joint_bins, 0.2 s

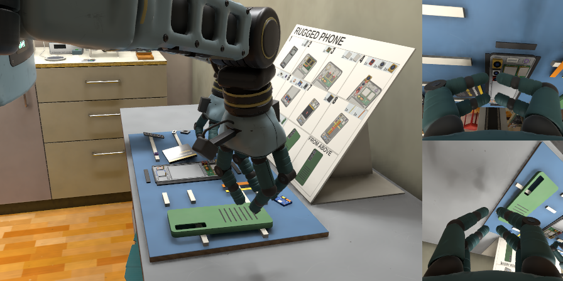R joints 114 73 -123 118 -91 67 103, 448 -292 115, 17 10 -98, -50 87 0, 12, tips 18 -14 131, 19 14 131, -19 14 131, -19 -14 131. L joints 71 15 -83 73 -95 93 -29, 460 34 38, -25 -1 -97, 6 -100 0, 10, tips 19 12 108, 19 -13 109, -19 -11 108, -19 11 108. Torso joints 758. Base. Camera 264 -749 384, 23 90 -36, 97 -24 2

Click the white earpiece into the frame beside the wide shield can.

128 128 128 128 128 128 128 26 128 128 128 128 128 128 128 128 128 128 128 128 121 164 134 164 130 120 172 15 128 128 128 128 128 128 128 128 129 128 128 129 128 128 128 128
